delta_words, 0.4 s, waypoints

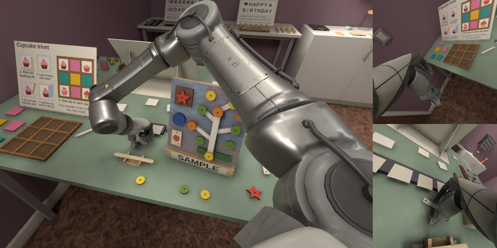R -173 517 472, 0 100 0, 56 0 83, 11, tips 17 32 123, 18 70 123, 7 47 80, -11 44 72. L -520 278 216, 0 100 0, 72 0 -69, 24, tips 15 -23 122, 17 -79 123, 6 -47 80, -11 -43 71. Base. Head -36 42. Camera 520, 0 67 75, 100 0 0

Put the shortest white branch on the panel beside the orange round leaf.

R down 3 near 1 tipaway 0 close 7t501505500i500496501m499500500r500501500 L right 0 tipaway 0t500500500m500500500r500500500 B500500500
